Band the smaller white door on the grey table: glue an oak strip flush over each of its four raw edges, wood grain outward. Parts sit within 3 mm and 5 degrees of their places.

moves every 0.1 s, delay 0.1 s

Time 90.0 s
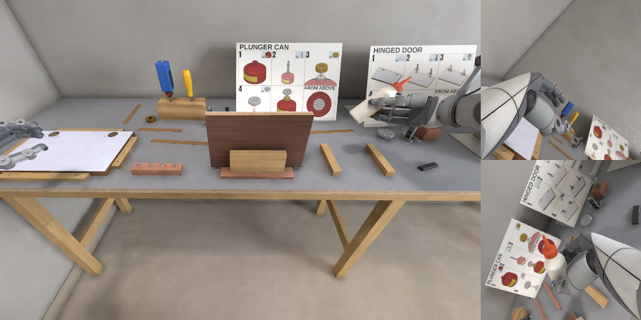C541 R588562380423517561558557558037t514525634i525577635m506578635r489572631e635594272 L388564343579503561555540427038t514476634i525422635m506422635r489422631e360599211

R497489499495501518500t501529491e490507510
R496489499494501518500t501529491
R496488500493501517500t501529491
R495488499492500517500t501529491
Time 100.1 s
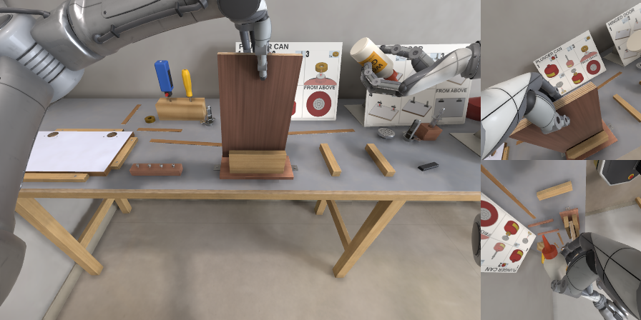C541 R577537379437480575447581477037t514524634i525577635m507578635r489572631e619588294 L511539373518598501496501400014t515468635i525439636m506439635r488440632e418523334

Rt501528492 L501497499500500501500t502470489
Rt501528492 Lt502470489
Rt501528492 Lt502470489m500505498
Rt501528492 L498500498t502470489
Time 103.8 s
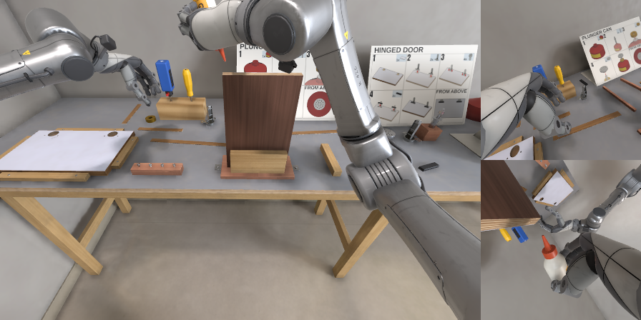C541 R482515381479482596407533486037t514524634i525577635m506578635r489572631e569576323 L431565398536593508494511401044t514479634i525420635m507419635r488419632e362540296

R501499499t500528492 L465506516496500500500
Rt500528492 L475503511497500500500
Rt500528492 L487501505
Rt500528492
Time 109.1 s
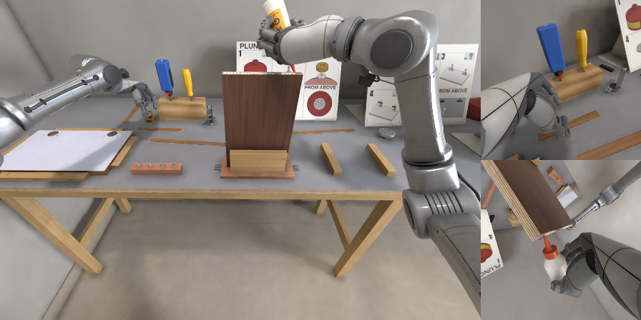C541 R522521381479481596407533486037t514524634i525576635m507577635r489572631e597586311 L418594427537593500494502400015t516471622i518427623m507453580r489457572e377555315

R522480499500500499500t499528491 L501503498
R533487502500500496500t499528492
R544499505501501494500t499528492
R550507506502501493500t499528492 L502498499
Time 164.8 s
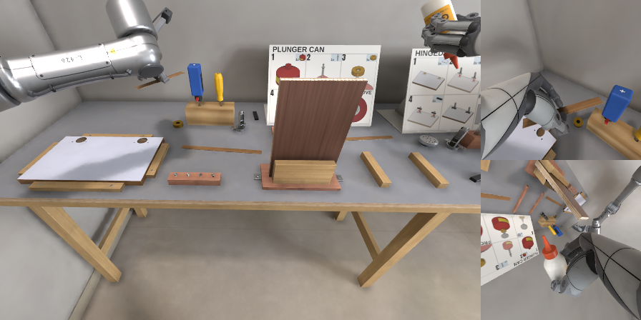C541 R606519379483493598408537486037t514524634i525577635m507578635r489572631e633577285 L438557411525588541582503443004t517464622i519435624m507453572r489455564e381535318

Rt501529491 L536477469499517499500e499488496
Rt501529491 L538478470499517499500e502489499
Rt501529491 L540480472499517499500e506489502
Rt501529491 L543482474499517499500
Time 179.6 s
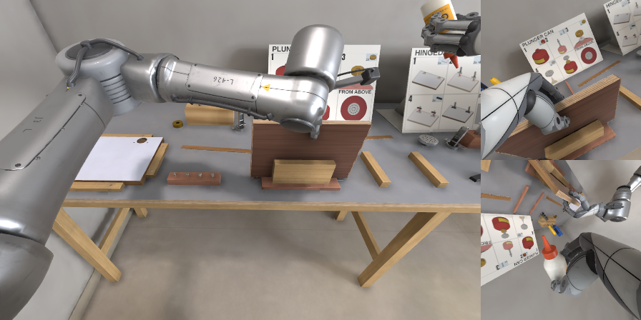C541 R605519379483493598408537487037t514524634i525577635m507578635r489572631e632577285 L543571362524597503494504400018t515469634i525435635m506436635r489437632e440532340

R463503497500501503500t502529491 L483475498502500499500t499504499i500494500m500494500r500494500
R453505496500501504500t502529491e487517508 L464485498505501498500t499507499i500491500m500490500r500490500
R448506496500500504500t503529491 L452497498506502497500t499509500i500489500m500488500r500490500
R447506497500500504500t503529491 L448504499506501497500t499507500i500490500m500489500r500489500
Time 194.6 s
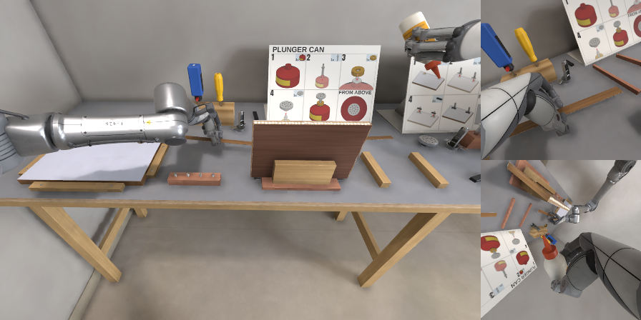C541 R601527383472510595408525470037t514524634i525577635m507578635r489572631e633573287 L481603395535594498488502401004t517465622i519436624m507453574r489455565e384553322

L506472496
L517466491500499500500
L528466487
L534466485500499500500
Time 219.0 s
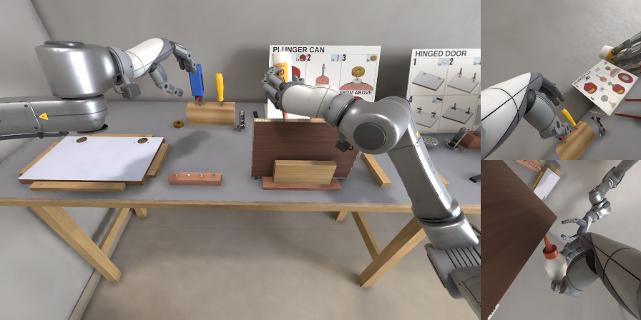C541 R524546375486486598401498485037t514525634i525577635m507578635r489572631e609605293 L464547382535574557460567437047t513481634i525417635m506417635r489417631e360534292

R519499499
R519499499
R519499499
R518499499
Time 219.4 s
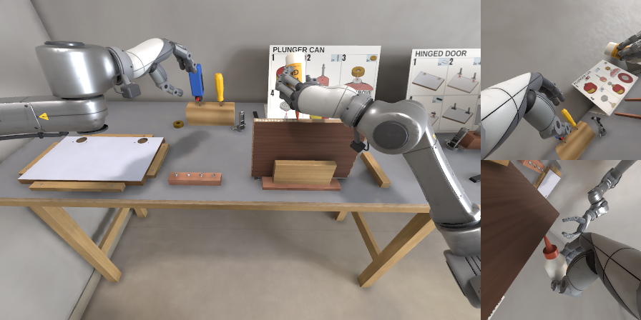C541 R533546375485486598401498485037t514525634i525577635m507578635r489572631e615604289 L464547382535574557460567437047t513481634i525417635m506417635r489417631e360534292

R518499499
R518499498
R519499498
R519499499
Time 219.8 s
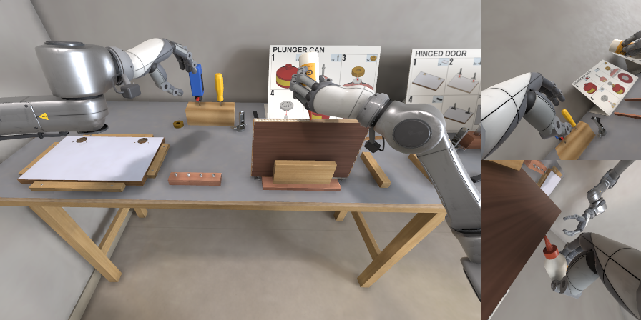C541 R541546375485486598401498485037t514525634i525577635m507578635r489572631e619604284 L464547382535574557460567437047t513481634i525417635m506417635r489417631e360534292

R518499499
R518499499
R518499499
R518499499
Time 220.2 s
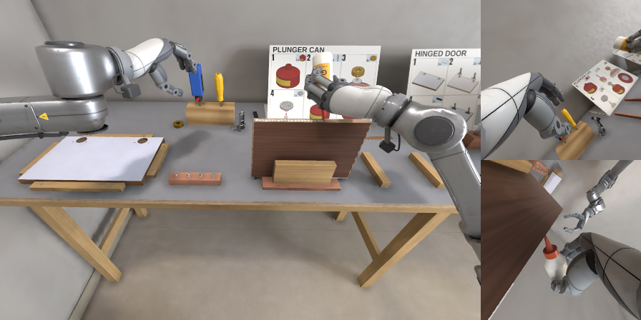C541 R549546375485486598401498485037t514525634i525577635m507578635r489572631e623604280 L464547382535574557460567437047t513481634i525417635m506417635r489417631e360534292

R519499499
R519499499
R518499498
R518499498
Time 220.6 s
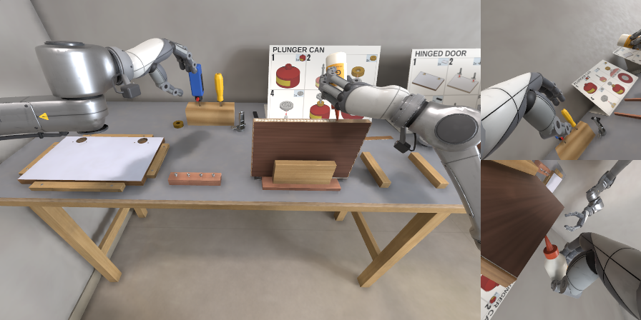C541 R556546375485486598401498485037t514525634i525577635m507578635r489572631e625605276 L464547382535574557460567437047t513481634i525417635m506417635r489417631e360534292

R518499499
R518499499
R518499499
R518499499
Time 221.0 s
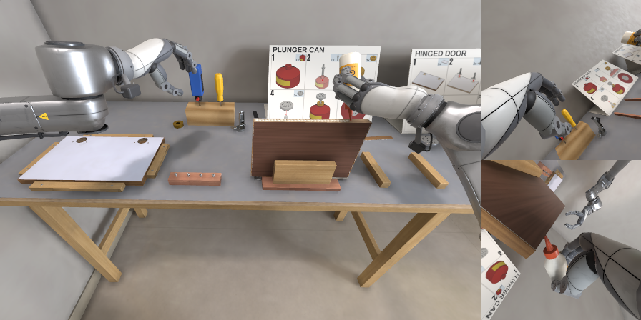C541 R564546375485486598401498485037t514525634i525577635m507578635r489572631e626606273 L464547382535574557460567437047t513481634i525417635m506417635r489417631e360534292

R518499499
R518499499
R518497499
R518487499
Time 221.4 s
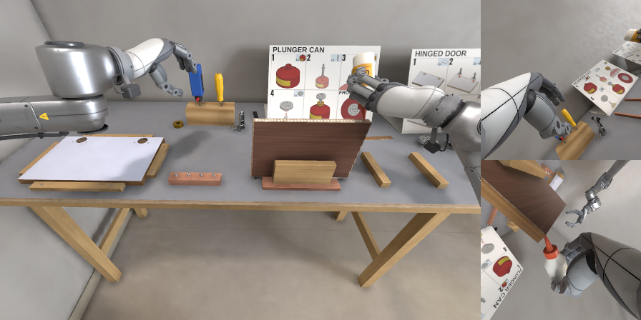C541 R573546375485486598401497485037t514525634i525577635m507578635r489572631e627606271 L464547382535574557460567437047t513481634i525417635m506417635r489417631e360534292

R520477500500499499500
R529475503499496496500
R540477507498494494500
R546479509498493492500
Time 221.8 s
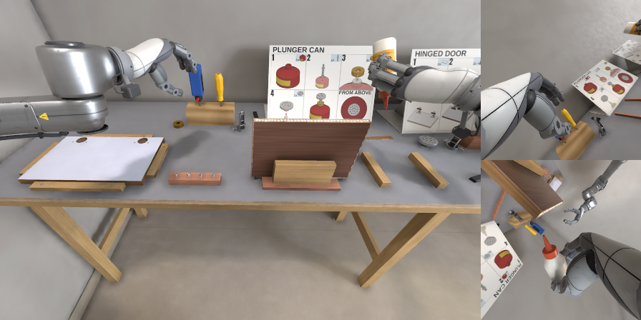C541 R585538376480488597402501480037t514525634i525577635m507578635r489572631e631600273 L464547382535574557460567437047t513481634i525417635m506417635r489417631e360534292

R547481510498493491500
R547482510497493491500
R544483509497493491500
R535486507498494493500
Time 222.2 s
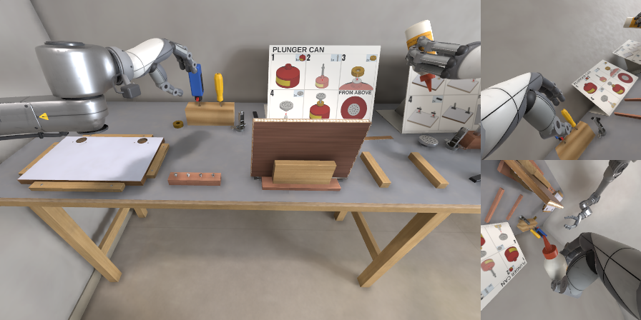C541 R605530381467495594406513468037t514524634i525577635m507578635r489572631e635584279 L464547382535574557460567437047t513481634i525417635m506417635r489417631e360534292

R525490505498496495500
R513494503
hold
hold
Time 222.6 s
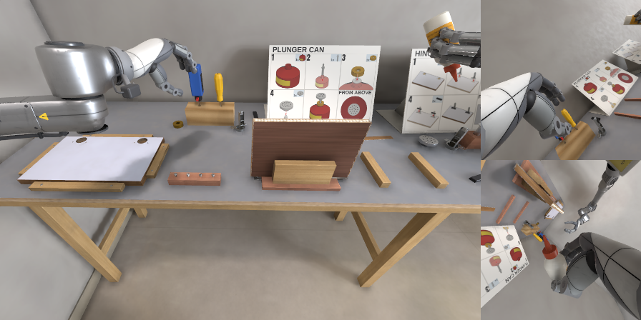C541 R614527383461498592409518462037t514525634i525577635m507578635r489572631e636571283 L464547382535574557460567437047t513481634i525417635m506417635r489417631e360534292

hold
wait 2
R498499499
hold
hold
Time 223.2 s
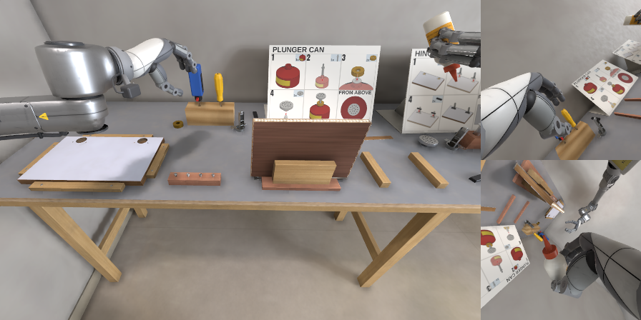C541 R614527383462499593409518463037t514525634i525577635m507578635r489572631e636571283 L464547382535574557460567437047t513481634i525417635m506417635r489417631e360534292

hold
R502501498503501496500
R506504497507502491500e501503498
R509505496509503488500
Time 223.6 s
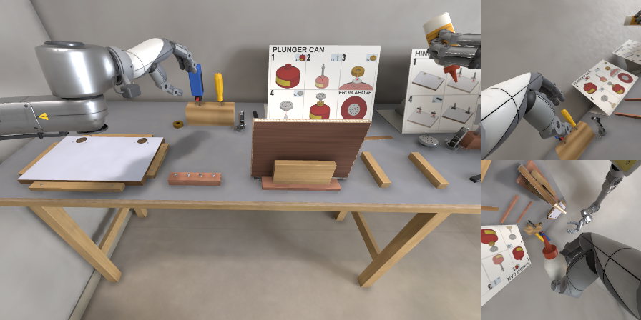C541 R615528383463497593409523465037t514525634i525577635m507578635r489572631e637571283 L464547382535574557460567437047t513481634i525417635m506417635r489417631e360534292

R509506496511503487500
R510506496511504486500
R511507496511504486500
R511507496511504486500
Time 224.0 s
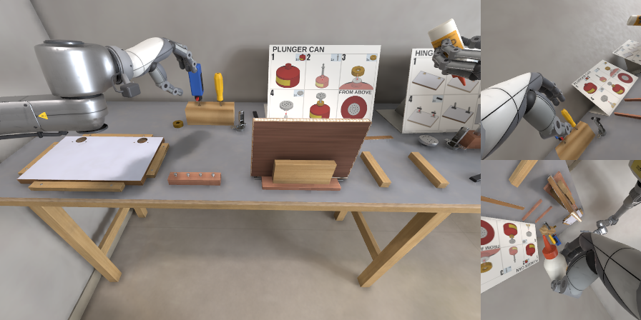C541 R619530382467489594415546475037t514525634i525577635m507578635r489572631e639573279 L464547382535574557460567437047t513481634i525417635m506417635r489417631e360534292

R510508496511504486500
R511507496511504486500
R511506496511503486500
R511507496511503486500
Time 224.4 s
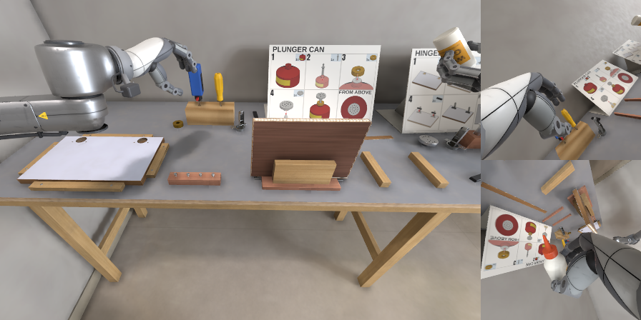C541 R624534380469480593426566490037t514525634i525577635m507578635r489572631e641576273 L464547382535574557460567437047t513481634i525417635m506417635r489417631e360534292

R512508496510503486500
R512508496510503485500
R513508496509503485500
R514508496509503484500
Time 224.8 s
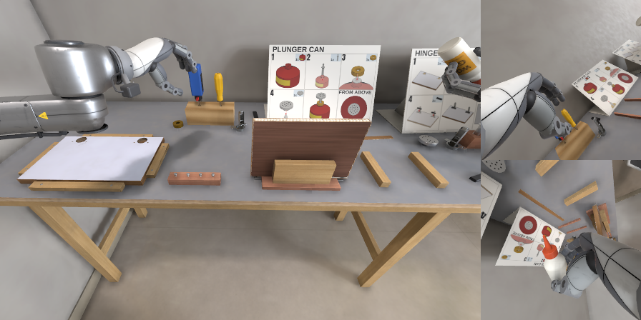C541 R629537379468473591440580503037t514525634i525577635m507578635r489572631e643579267 L464547382535574557460567437047t513481634i525417635m506417635r489417631e360534292

R514508496508503484500
R514508496508502484500
R515508495508502484500
R515508495507502483500
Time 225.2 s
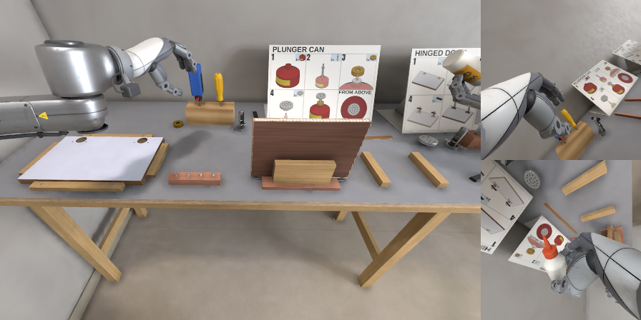C541 R637542378463469588465592517037t514525634i525577635m507578635r489572631e645581262 L464547382535574557460567437047t513481634i525417635m506417635r489417631e360534292

R515509495506502483500e501504493
R516508495505502483500
R516509495505502483500
R516508494505502482500
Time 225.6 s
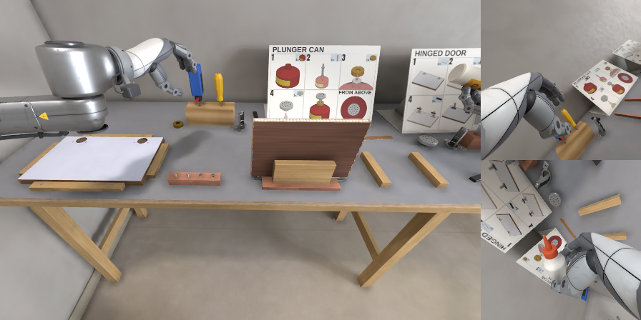C541 R644547376458472586490596527037t514525634i525577635m507578635r489572631e646583258 L464547382535574557460567437047t513481634i525417635m506417635r489417631e360534292

R517509494504502482500
R517508494504502483500
R517509494504501483500
R517509494503501482500
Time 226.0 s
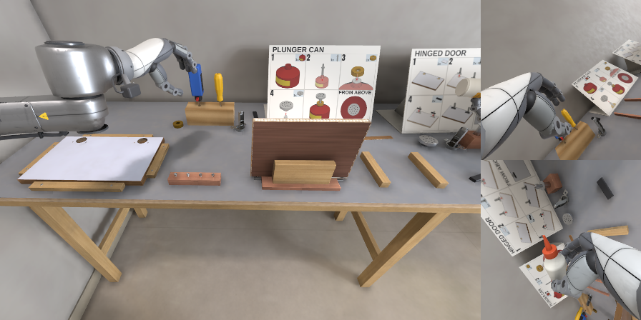C541 R651551374453478585517593533037t514525634i525577635m507578635r489572631e647583252 L464547382535574557460567437047t513481634i525417635m506417635r489417631e360534292

R517509494502501482500
R517508493501501482500
R517508493501500482500
R518509493501500482500
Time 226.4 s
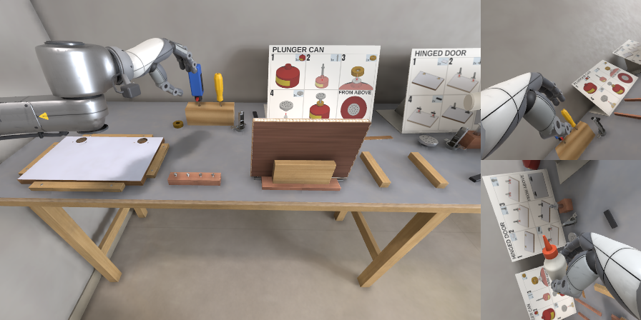C541 R659557371448490585542584536037t514525634i525577635m507578635r489572631e648582248 L464547382535574557460567437047t513481634i525417635m506417635r489417631e360534292

R518509493500500482500
R517508493499500482500e502497496
R517509493498500482500e501498496
R517509493498500482500
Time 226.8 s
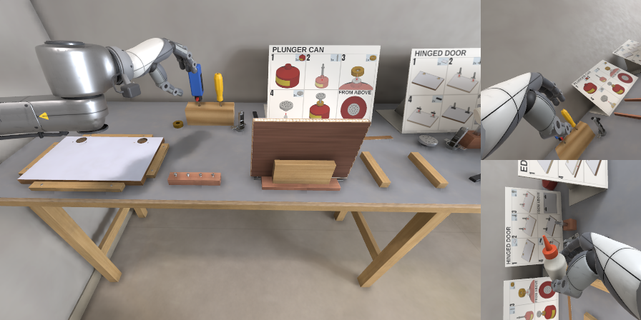C541 R667561369447503585561571536037t514525634i525577635m507578635r489572631e649581244 L464547382535574557460567437047t513481634i525417635m506417635r489417631e360534292

R517508493497499482500
R517508492497499482500
R517509492497500482500
R517509492496500482500
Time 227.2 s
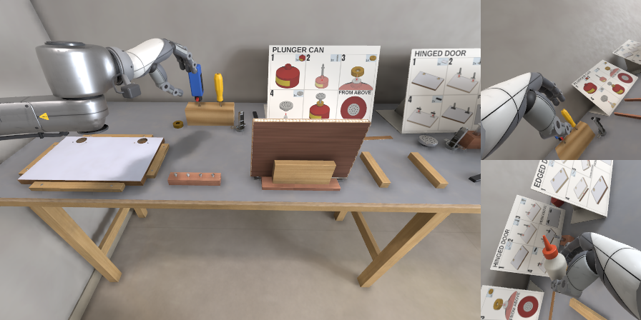C541 R676567366449523583579550534037t514525634i525577635m507578635r489572631e651579242 L464547382535574557460567437047t513481634i525417635m506417635r489417631e360534292

R517509492496499482500
R520511491496499482500
R523513490495499482500
R527515488494499483500
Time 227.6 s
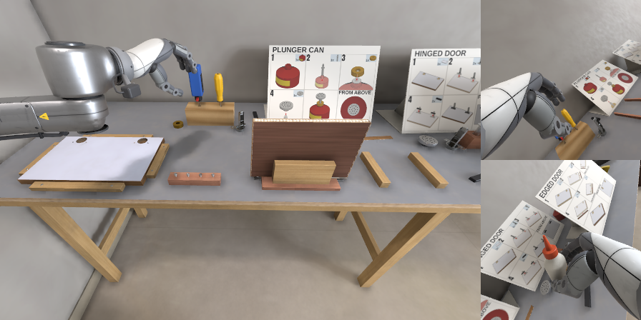C541 R684573363456539581589532533037t514524634i525577635m507578635r489572631e652577238 L464547382535574557460567437047t513481634i525417635m506417635r489417631e360534292

R530518486493499484500
R533521485492498484500e499503502
R533520485492498485500
R527517487494499488500
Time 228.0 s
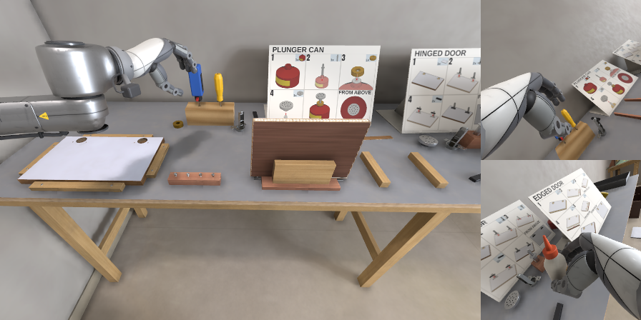C541 R700583356467559573593510534037t514524634i525577635m507578635r489572631e652576237 L464547382535574557460567437047t513481634i525417635m506417635r489417631e360534293

R520511490496500491500
R510505494497500495500
R502500498499500498500
hold
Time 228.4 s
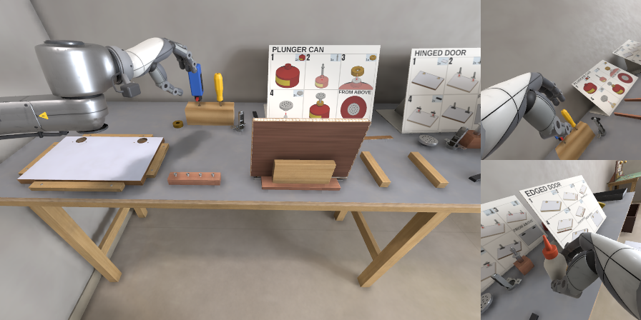C541 R708588353473567569594502535037t514524634i525577635m507578635r489572631e652576238 L464547382535574557460567437047t513481634i525417635m506417635r489417631e359534292

hold
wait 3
R498497499
hold
R499497499
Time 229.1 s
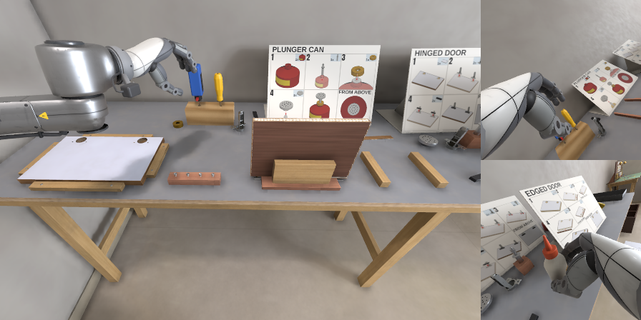C541 R708588353473567569594501535037t514524634i525577635m507578635r489572631e652576238 L464547382535574557460567437047t513481634i525417635m506417635r489417631e359534292

hold
hold
R499507499500500499500
R499516499
R499520499
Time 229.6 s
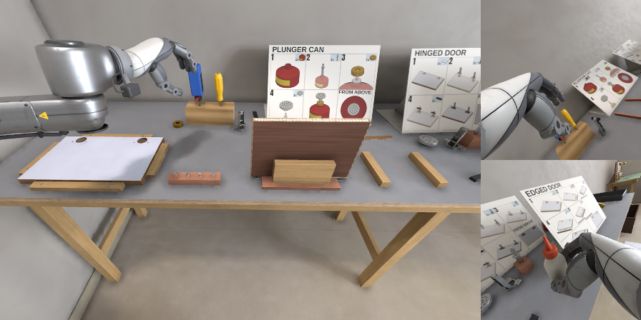C541 R708588353474567569594501535037t514524634i525577635m507578635r489572631e652576238 L464547382535574557460567437047t513481634i525417635m506417635r489417631e359534292

R499517498
R498512498501500499500
R498506499
R499502499
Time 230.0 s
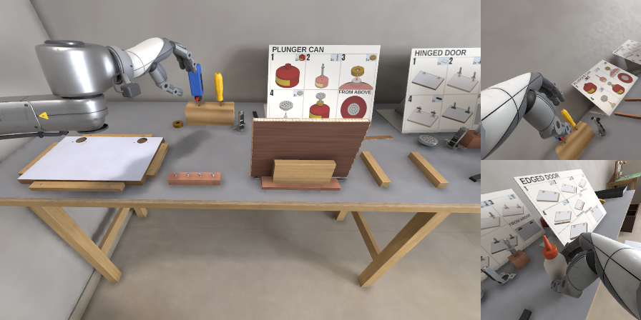C541 R708598353474567570594500535037t514524634i525577635m507578635r489572631e651580237 L464547382535574557460567437047t513481634i525417635m506417635r489417631e359534292

R499499499
Rt507529492m499487495 L499500499
hold
Rt505522495i498486497m499490497
Rt502508498i499495499m500497499
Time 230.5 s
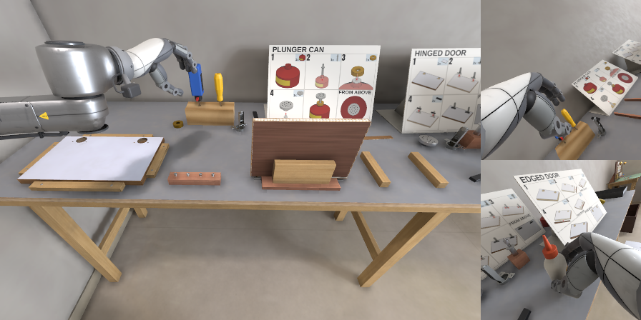C541 R708598353474567570594500535037t514524634i525576635m506577635r489572631e651581237 L464547382535574557460567437047t513481634i525417635m506417635r489417631e360534293

Rt500500499i500501500m501501500
Rr500501500
Rt500499500i500501500m501501500r500502500
Ri500501500m500501500
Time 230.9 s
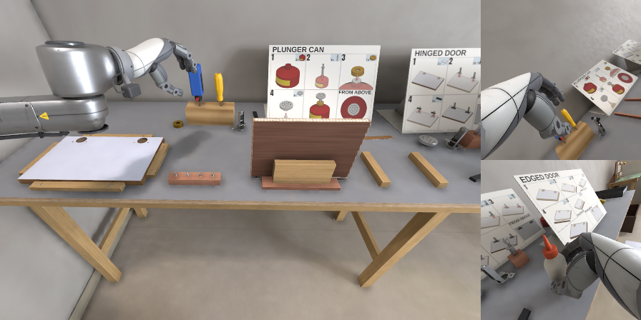C541 R708598353474567570594500535040t514523633i525578635m507579635r489572631e651581237 L464547382535574557460567437047t513481634i525417635m506417635r489417631e360534293

R499499499t500498500i500503500m500503500r500504500
Rt499494500i500507500m500508500r500509500
Rt498491500i500509500m500510500r500513500
Rt498490501i500510500m500511501r500514500
Rt499491500i500509500m499509500r500513500
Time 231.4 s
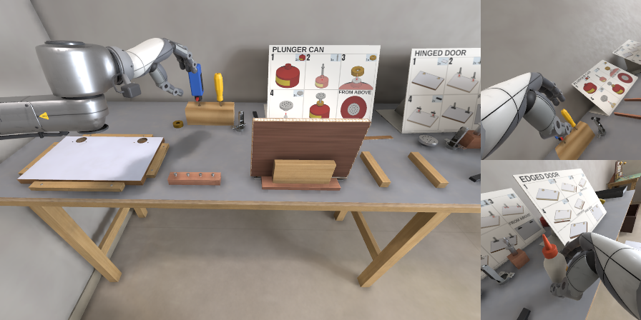C541 R708599353474567570594500535049t513519633i525583636m507584635r489579631e650581237 L464547382535574557460567437047t513481634i525417635m506417635r489417631e360534293

Rm499505500r500508500
Rm500501500
Rt500499500
R499497497
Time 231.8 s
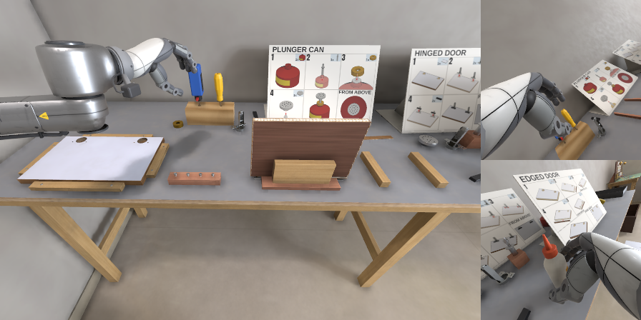C541 R708599353474567570594500535070t512508633i525594636m506594635r489594631e650581237 L464547382535574557460567437047t513481634i525417635m506417635r489417631e360534293

R504494485
R509490472
R511486463
R510483460e502495474
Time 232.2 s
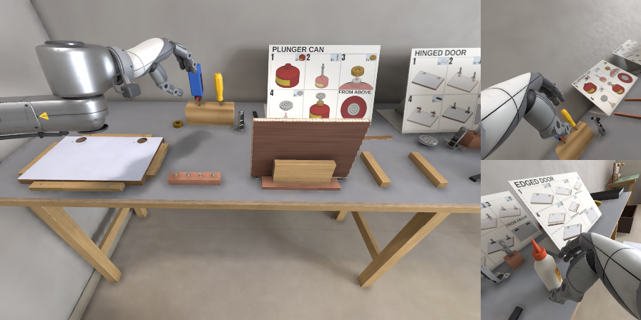C541 R710597347475567570594499535070t512508634i525594636m507594635r489594631e651580232 L464547382535574557460567437047t513481634i525417635m506417635r489417631e360534292

R501474464e502490472
R489465470e503482470
R479458478e503476472
R474456485e502474477
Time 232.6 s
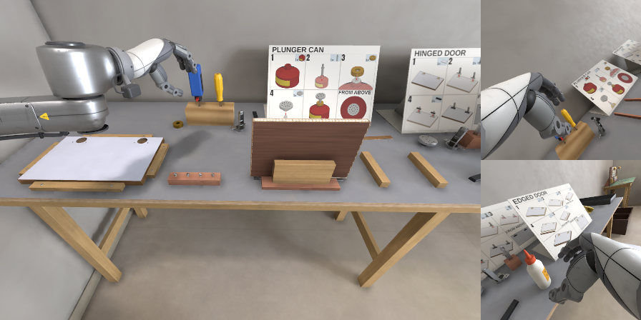C541 R711587332475567570594499534070t512508634i525594636m507594635r489594631e652575218 L464547382535574557460567437047t513481634i525417635m506417635r489417631e359534293

R477463491e501479485
R482473494e501486493
R490485496
hold
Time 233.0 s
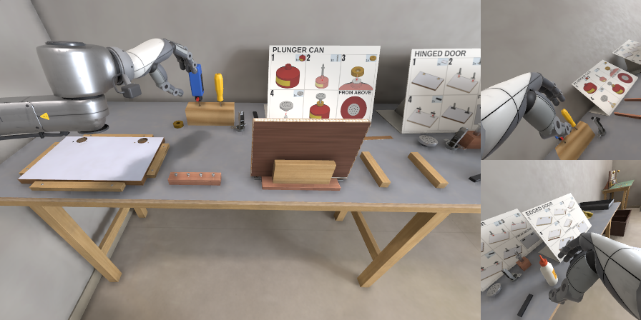C541 R701571327475567570594499534070t512508634i525594636m507594635r489594631e653566209 L464547382535574557460567437047t513481634i525417635m506417635r489417631e360534293

hold
hold
hold
Rt500498501i499503501m499495498r500499500
Rt499493501i496509501m498476489r499483496
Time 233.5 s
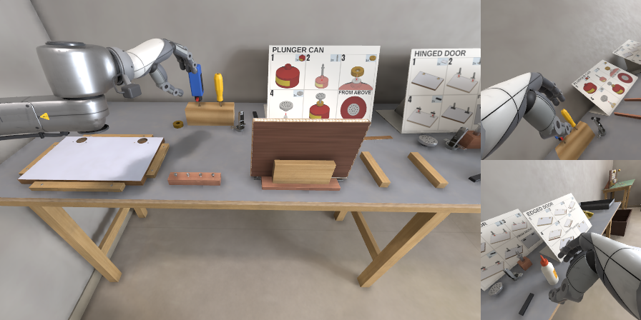C541 R701570327474567570594500535070t512508634i525594636m507594635r489594631e653566209 L464547382535574557460567437047t513481634i525417635m506417635r489417631e360534293

Rt498487500i494513500m499461470r499458477
Rt497485499i493513499m500461457r500454455
Rt498489499i494509498m503477458r502467450
Rt499494499m502492479r502488466
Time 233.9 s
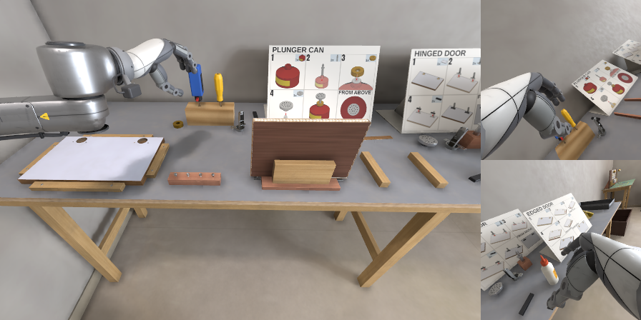C541 R701570327474567570594500535071t509493634i518609635m506551599r488548598e653566209 L464547382535574557460567437047t513481634i525417635m506417635r489417631e360534293

Ri499502499m500499489
Rm500500495r500500494
R497498500t500503501i500498501m500500496r500501495
R486495502501497498500t501506501i500496501
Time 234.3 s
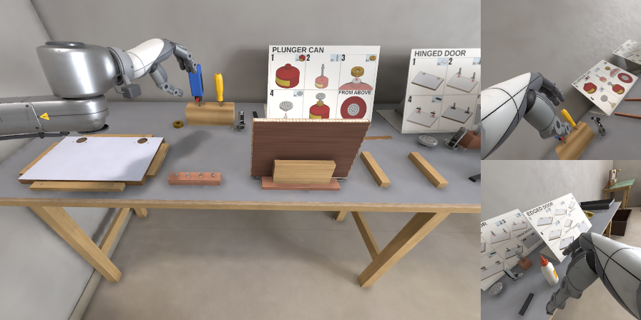C541 R701570327474567570594500535073t509490633i516610635m507547582r489542575e653566209 L464547382535574557460567437047t513481634i525417635m506417635r489417631e360534293

R472493505501494496500t502509501i500493500
R461491507502491494500t502510500i500491500
R454489509503489493500t502509500i500490500
R452489510503489494500t502509498i500490497
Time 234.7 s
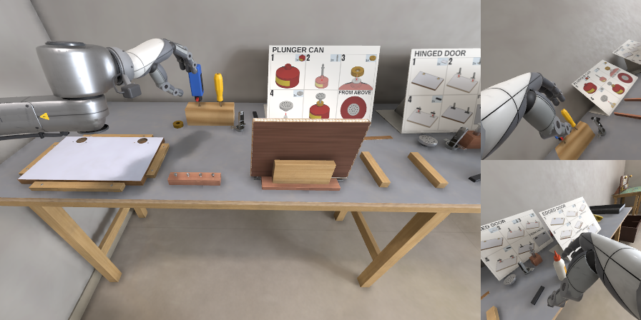C541 R688568330472567569590492544057t510501634i516601636m507547580r489543571e652566207 L464547382535574557460567437047t513481634i525417635m506417635r489417631e360534293

R451489510503489494500t502510495i500489494
R451490510503488493500t503510492i500490491
R451491511503488493500t503510490i500491490
R451493514501488494500t502510493i500491494
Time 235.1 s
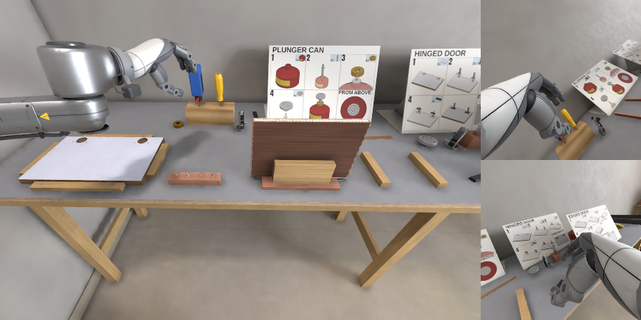C541 R667564334468568567580481557037t513513628i517586628m507547580r489543571e652567206 L464547382535574557460567437047t513481634i525417635m506417635r489417631e360534293

R451495517500487494500t502510496i501490497
R452499519498487494500t502508499i501491500
R454502521496487494500i501495500
R456505524495487494500t500503500i500497500
